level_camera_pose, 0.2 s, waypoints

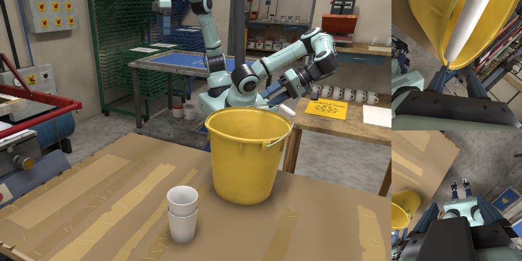R -137 141 1326, 0 100 0, -32 0 95, 94. L 265 332 983, -79 61 4, -57 -71 -41, 49. Camera 639, 1 42 91, 100 -2 0
R466535581500600500468500595094 L566583496421561504443429459049

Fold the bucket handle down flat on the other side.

L568588496413550500455421460048
